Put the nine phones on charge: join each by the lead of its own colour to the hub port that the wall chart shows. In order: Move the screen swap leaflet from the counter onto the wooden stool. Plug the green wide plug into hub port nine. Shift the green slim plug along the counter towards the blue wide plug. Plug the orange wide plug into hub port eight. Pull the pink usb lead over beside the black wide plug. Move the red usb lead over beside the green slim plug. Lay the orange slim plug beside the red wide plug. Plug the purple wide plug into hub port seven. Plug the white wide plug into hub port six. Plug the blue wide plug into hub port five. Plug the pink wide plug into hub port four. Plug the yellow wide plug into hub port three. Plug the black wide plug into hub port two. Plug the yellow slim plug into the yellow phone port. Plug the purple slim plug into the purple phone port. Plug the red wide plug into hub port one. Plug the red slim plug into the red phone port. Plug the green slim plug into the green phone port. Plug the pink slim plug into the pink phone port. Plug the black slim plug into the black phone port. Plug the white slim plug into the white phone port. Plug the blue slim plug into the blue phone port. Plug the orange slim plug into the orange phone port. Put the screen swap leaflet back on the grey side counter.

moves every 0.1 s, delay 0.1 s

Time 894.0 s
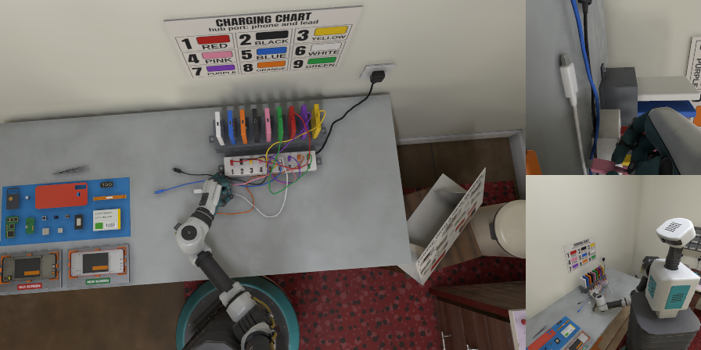C580 R474811294572562532479475595001t518536605i519559607m506543568r490540561l479539555e492774194

Rm500500497r500501497l500501498
Rt501508496m500500497l500501498
Rm500501498
Rm500501498r500501498l500501499
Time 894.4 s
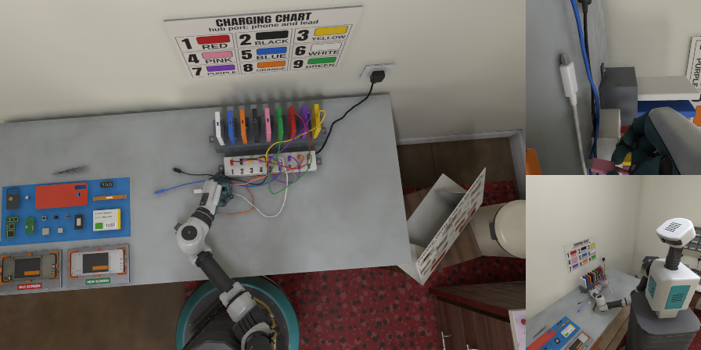C580 R474811294572562532479475595000t517536606i518559607m506543564r490541558l478541552e493774194

hold
hold
R499501499m500501499r499502499l500501499
R500500497
R500500496t501507496
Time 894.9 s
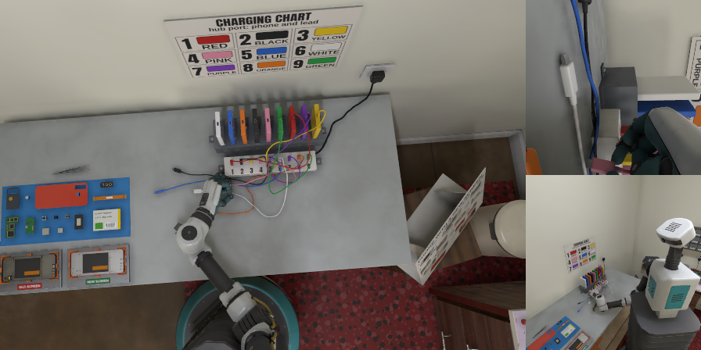C580 R474811294572562532479476595001t518536606i518559607m506545563r490543556l478542551e493774194

R500500495
Ri501493496
R499501498t500505497i501495497
Rt500502499i500498499
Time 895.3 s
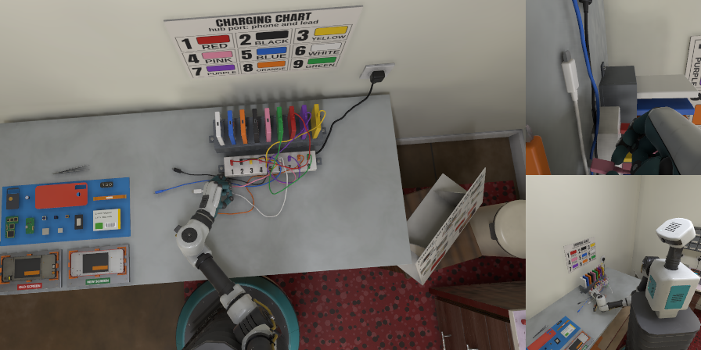C580 R474811293572562532479476595001t518536606i518559607m506545562r490543556l478542551e493774192

Rt500499500i500501500
R500501500t500498500i500502500
R500501500
hold
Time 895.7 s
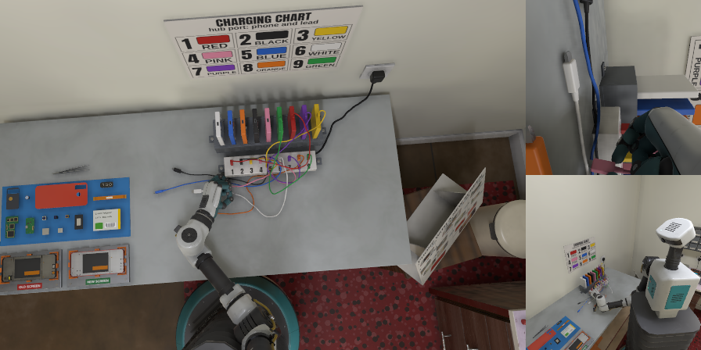C580 R474811293572562532479476595004t518534606i518561607m506545562r490543556l478542551e493774192

Rt500498500i499501500
hold
Ri500501500m500499503r500498502l501499502
Ri500501500m500498507r500499504l500499503
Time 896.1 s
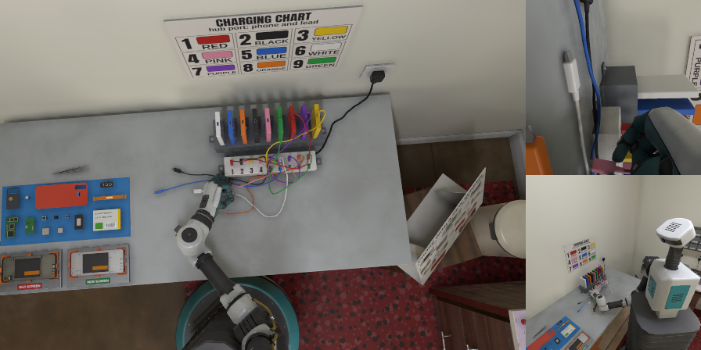C580 R474811293572562532479476595006t518532606i518562607m506545563r490543556l478542551e493774193

Rt500499501m500499508r500498507l500499504
Rm500499507l501497504
Rm500500505r500499503l501498504
Rt500499500m500500502r500500502l500500503
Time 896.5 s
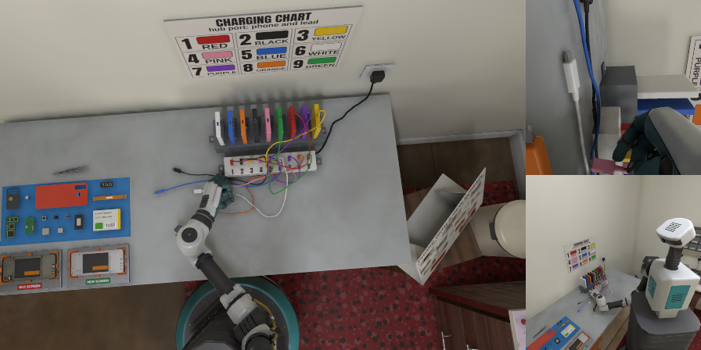C580 R474811293572562532479476595006t518532606i518563607m506543572r490541563l479539556e493774193

Rm500501502r500500502l500500503
Rr500500502
R499501499498501500500r500500502
R499501500496502500500m500500501
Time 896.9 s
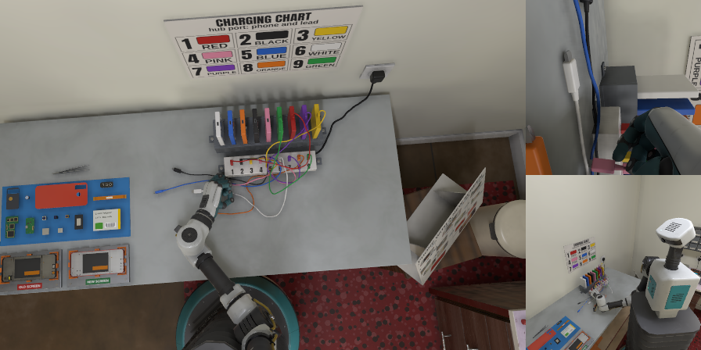C580 R474811293572562532479476595007t518531606i518563608m506544574r490541565l478539559e493774193

R500501500494503500500
R500501500493503499500
R500501501493503499500
R500501500493503499500
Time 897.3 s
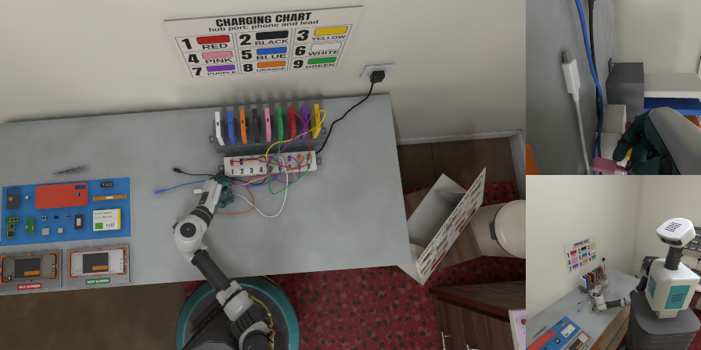C580 R474812293573564523483484597007t518531606i518563608m506544574r490541566l478539559e491774195

R500501500495502500500
R499500500498501500500
hold
hold
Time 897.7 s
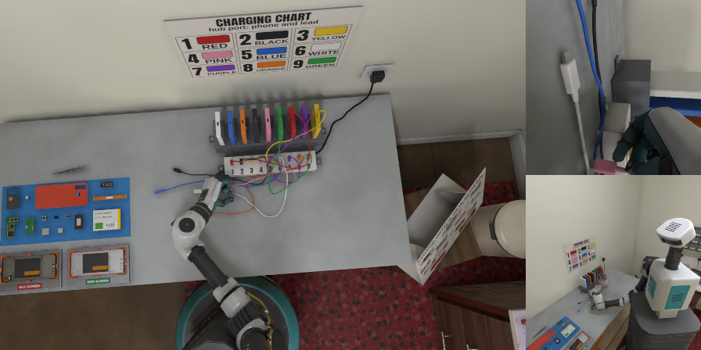C580 R474812293574565518485490598007t518531606i518563607m506544574r490541566l478539559e489773197

R500501499501500497500i500501501
R500501499502500495500
R499501499502500494500
R499500500502500493500
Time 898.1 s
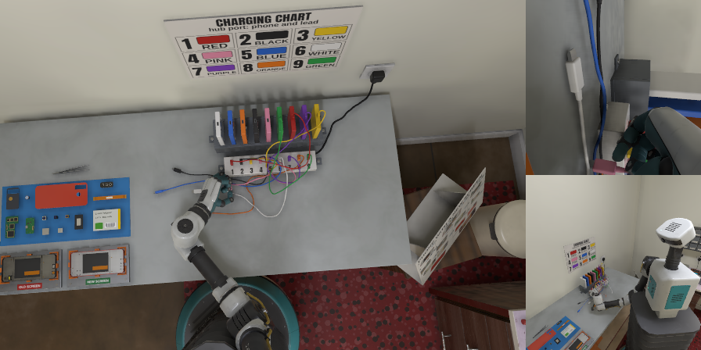C580 R474811293577561519485489598007t518531606i518563608m506544574r490541566l478539559e488773197

R500500500502500493500
R500501500502500494500i499500500
R500501499502501494500
R499501499502501494500
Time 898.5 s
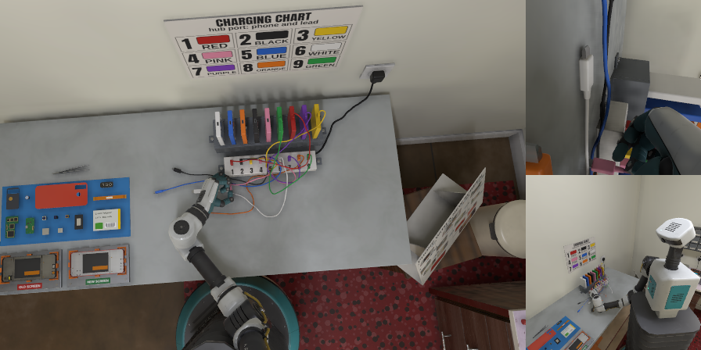C580 R475811293582553520484488598007t518531606i518563608m506544574r490541566l478539559e487773198

R499500499502500496500
hold
hold
R500501500i500500499
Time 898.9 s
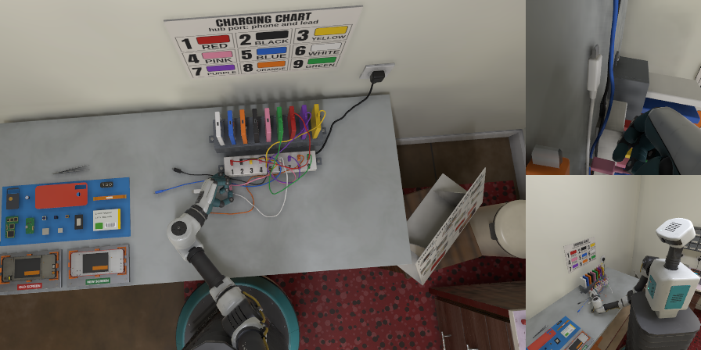C580 R475811293585549521483487598007t518531606i518563608m506544574r490541566l478539559e486772198

hold
R501501501
R502501501
hold
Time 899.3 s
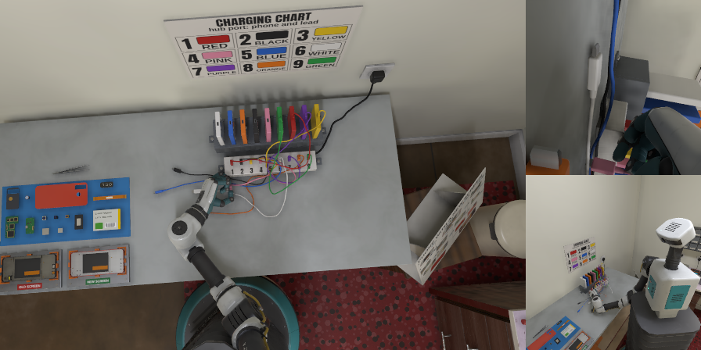C580 R475811293585549521483487598007t518531606i518563607m506544574r490541566l478539559e486772198

Ri500500501
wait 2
Rt500502500i500499500
Rt501505498i501495498m500500498r500500499l501500499
Rt501509496i502492496m500500497r500500497l501500497
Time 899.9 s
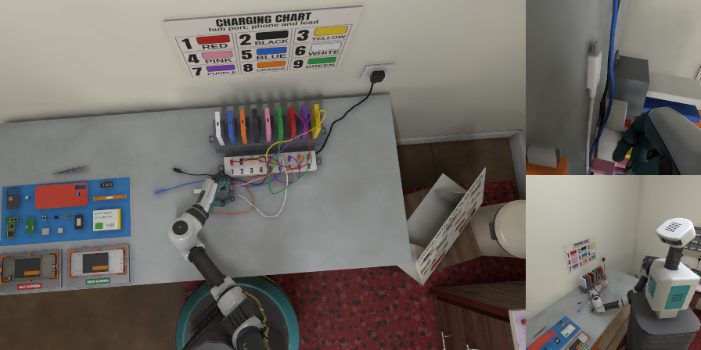C580 R475811293585549521483486598006t518532606i518562608m506544574r490541566l478539559e486772198

R500501499t501511495i502490495m500500497
Rt501507497i501494497m500500497r500500497
Rm500500497r500500497l501501497
Rt500507497i501493497m500500497
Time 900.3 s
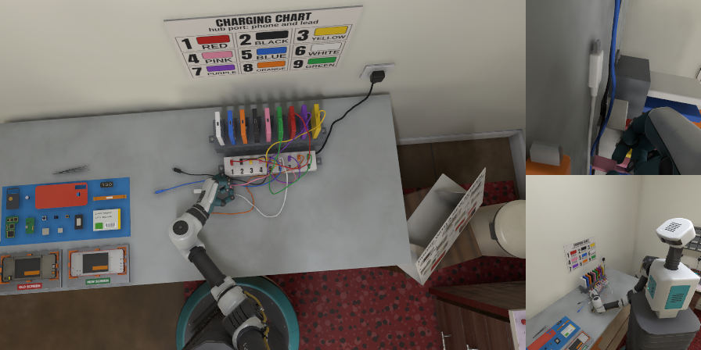C580 R476811293585549521483487598000t518536605i519559606m506544570r490541562l479539556e486772198

Rt500508497m500500497r500500497
Ri501492497m500500497r500501497l500500498
Rt501509496m500500497l500500498
Ri502491496m500500497r500501497
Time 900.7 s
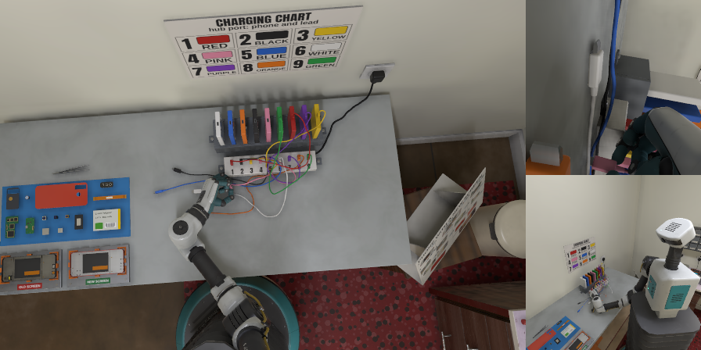C580 R476811293585549521484487598000t518536605i518559607m506544566r490541559l479540553e486772198

Rt501510495i502490495l500501499
Rm500501498r500501498l500501499
R500497500t502511494i502489494
R500490500m500501499r500501499l500501499
